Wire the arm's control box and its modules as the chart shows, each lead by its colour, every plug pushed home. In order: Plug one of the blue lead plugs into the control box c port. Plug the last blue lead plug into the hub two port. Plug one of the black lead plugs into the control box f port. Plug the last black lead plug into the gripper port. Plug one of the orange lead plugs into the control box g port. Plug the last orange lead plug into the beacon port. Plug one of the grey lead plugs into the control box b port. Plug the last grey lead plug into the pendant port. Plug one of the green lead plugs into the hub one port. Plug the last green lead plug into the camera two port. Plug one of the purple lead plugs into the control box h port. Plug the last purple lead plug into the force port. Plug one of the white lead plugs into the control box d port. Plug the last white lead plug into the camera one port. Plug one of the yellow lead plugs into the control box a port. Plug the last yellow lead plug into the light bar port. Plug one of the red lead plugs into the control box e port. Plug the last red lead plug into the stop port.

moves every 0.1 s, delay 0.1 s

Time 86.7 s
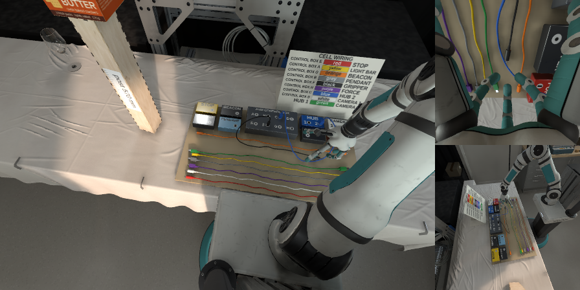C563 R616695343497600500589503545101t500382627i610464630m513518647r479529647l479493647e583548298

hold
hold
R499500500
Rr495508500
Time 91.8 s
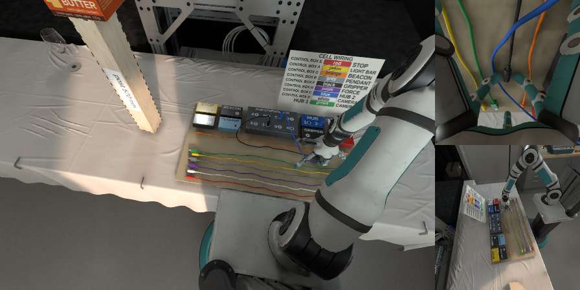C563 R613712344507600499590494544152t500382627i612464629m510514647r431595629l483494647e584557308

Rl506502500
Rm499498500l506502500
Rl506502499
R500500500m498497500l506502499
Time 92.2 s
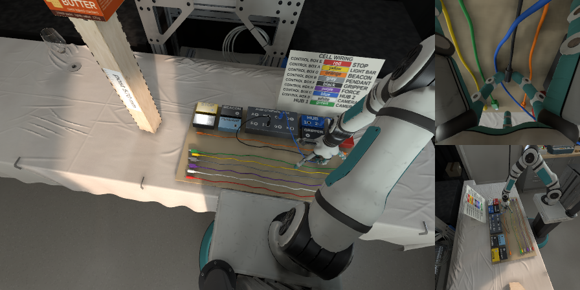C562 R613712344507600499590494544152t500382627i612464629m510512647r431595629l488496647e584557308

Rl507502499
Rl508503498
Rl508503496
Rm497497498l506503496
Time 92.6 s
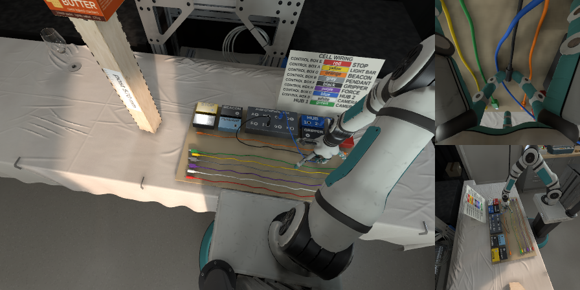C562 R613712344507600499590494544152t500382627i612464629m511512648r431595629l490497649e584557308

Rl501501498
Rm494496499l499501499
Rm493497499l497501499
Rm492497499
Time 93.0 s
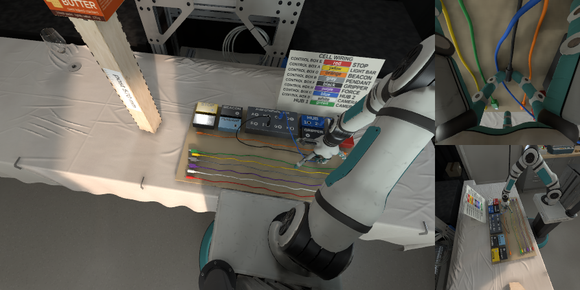C562 R613712344507600499590494544151t500382627i612464629m510511648r431595629l488496648e584557308

Rm490496497l502503497
Rm489495495l507504496
Rm489494493l511504495
Rm491495494l509504497
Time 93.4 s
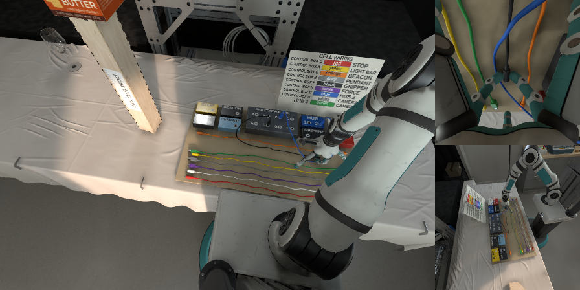C563 R613712344507600499589494544149t500382627i612464629m506510648r431595629l485496648e584557308

Rm493495495l508503498
Rm494494495l508503497
Rl510503496
Rm493493494l511504495
Rm492492494l513504494
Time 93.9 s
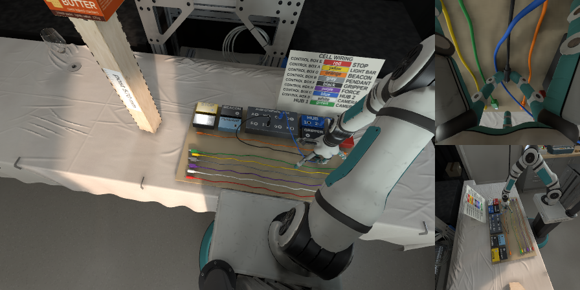C562 R613712344507600499589494544149t500382627i612464629m507510648r431595629l487496648e584557308

hold
Rm494492495l508503496
Rm491489492l513504493
hold
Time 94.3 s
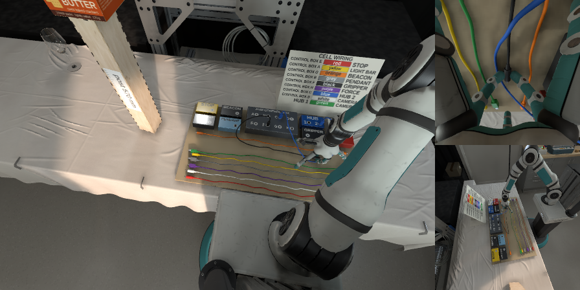C562 R613712344507600499590494544150t500382627i612464629m508509648r431595629l488496649e584557308

hold
Rm490491493l512505493
hold
hold
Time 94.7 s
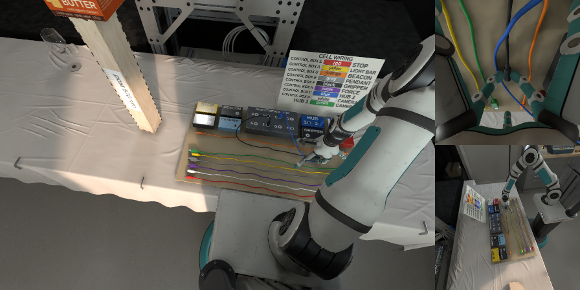C562 R613712344507600499589494544149t500382627i612464629m509508647r431595629l488495648e584557308

hold
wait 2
R499496499
R499489499
R500481500
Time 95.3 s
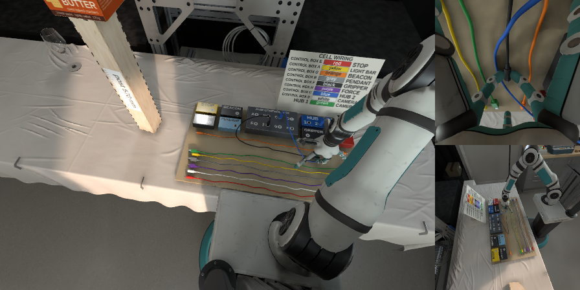C563 R613711344507600499590494544149t500382627i612464629m509508647r431595629l489495648e584557308

R500479499
R500486499
hold
R500499499
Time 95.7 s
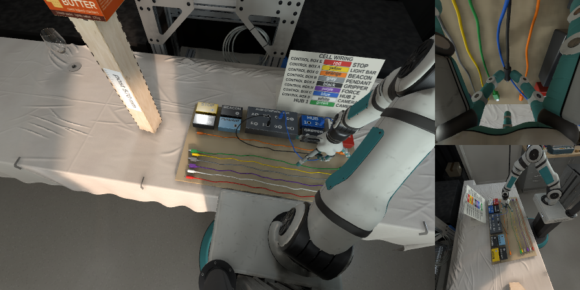C562 R613704344507600499590494544149t500382627i612464629m509508647r431595629l489495648e581552304

hold
hold
hold
Rr504495505
Rr508489510l512505493
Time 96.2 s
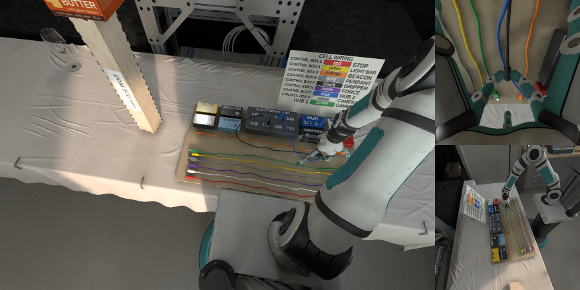C563 R613704344507600499590494544149t500382627i612464629m509508647r431595630l489495648e581552304

Rr508489510
Rr508488509
Rr509488508
Rr509488507
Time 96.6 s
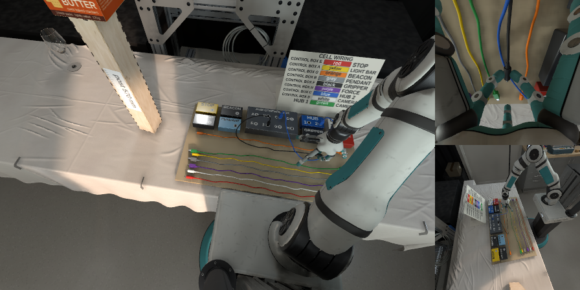C563 R613704344507600499590494544136t500382627i612464629m509508647r442580642l489494648e581552304

Rr509487506
Rr509487505
Rr509487505l512505493
Rr509487504
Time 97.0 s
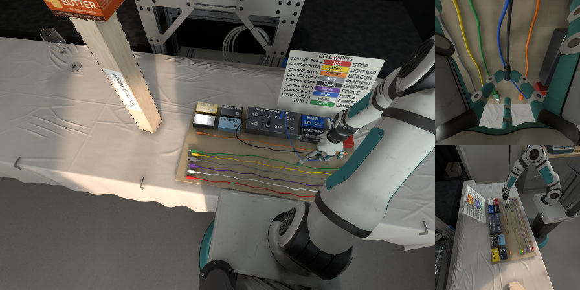C563 R613704344507600499590494544124t500382627i612464629m509508647r453564649l489494648e581552304

hold
hold
hold
hold
R504487501
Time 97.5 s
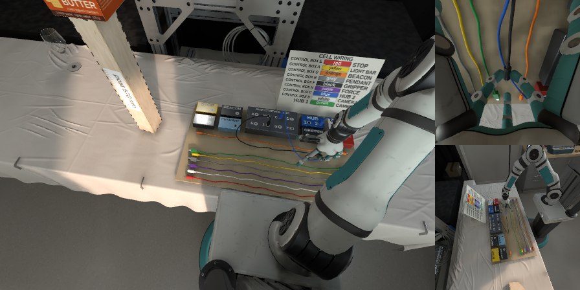C563 R613704344507600499590494544116t500382627i612464629m509507647r459556652l489493648e581552304

R510473503
R520460507500500501500
R529455509500500502500
R541463513501500503500
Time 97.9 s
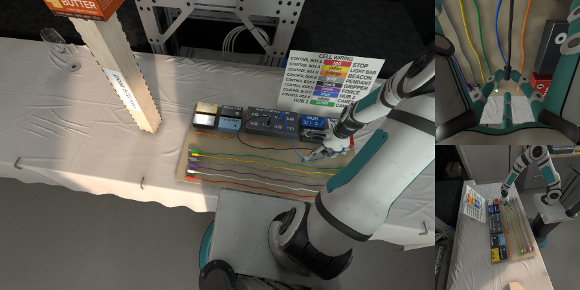C563 R619692346506600499589495544116t500382627i612464629m509507647r459556652l489493648e580546297

R551477516501500503500
R557488518500500503500
R559494518500500503500
R558499518501500503500
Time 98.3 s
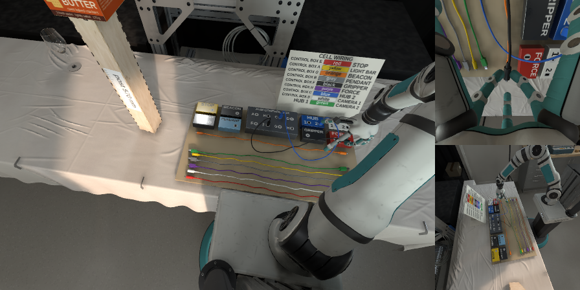C563 R640683353501600500590499544116t500382627i612464629m509507647r459556652l489493648e590553298

R555506517501500503500
R540525514501500502500
R523541510
R508540505
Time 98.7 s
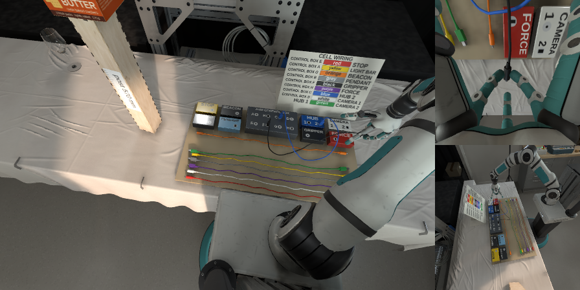C562 R659687359497600500590503545116t500382627i612464629m509507647r459556652l489493648e600565303

R501529502
R498517500
R498510499
R499507499500500500500
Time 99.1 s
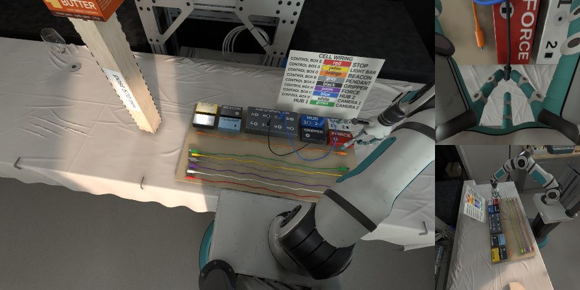C563 R661701361497600501590502544116t500382627i612464629m509507647r459556652l489493648e605574306

R500506499
R501505499
R500505499
R499506500
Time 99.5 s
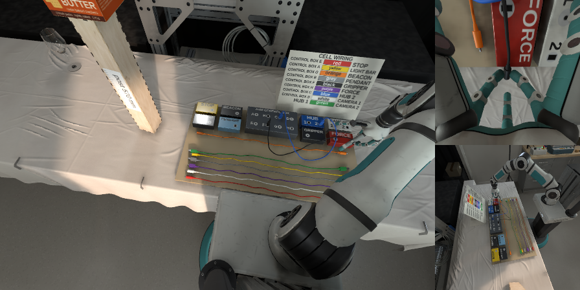C563 R662704361497600500590503544116t500382627i612464629m509507647r459556652l490492648e606576307

R498505500
R497503499
hold
hold
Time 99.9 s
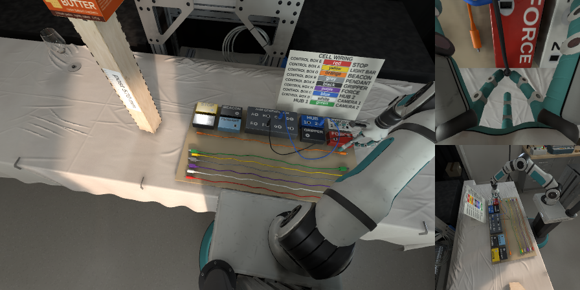C563 R662705361497600501590503544116t500382627i612464629m507509647r459556652l489493648e606577307

hold
hold
Rr504495500
Rr510487501l512505493
Rr510487501
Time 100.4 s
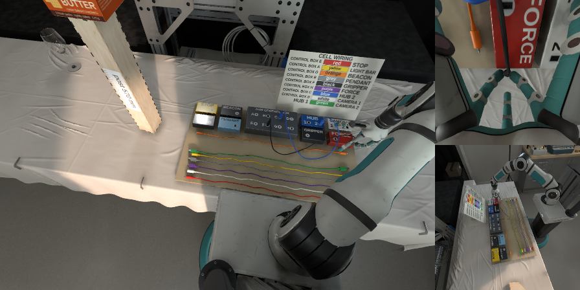C563 R662705361497600501590502544114t500382627i612464629m507509647r461553652l489493648e606577307

Rr510487500
Rr509487499
Rr509487498
Rr508488498
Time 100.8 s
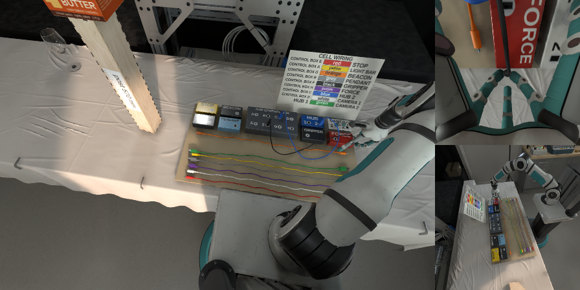C563 R662705361497600501590502544100t500382627i612464629m506509647r474536652l489492648e606577307

Rr508490498
hold
hold
Rr506491498
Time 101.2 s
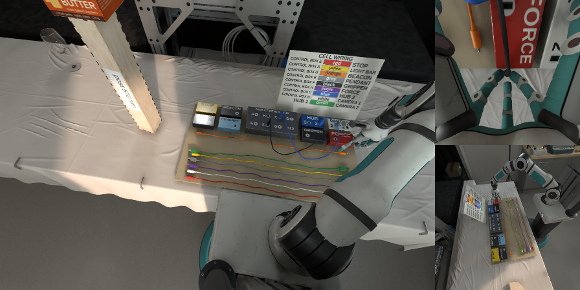C563 R662705361497600501590502544091t500382627i612464629m506509647r482525650l489492648e606577307

Rr506491498l512505493
Rr506491497
Rr504494498
hold
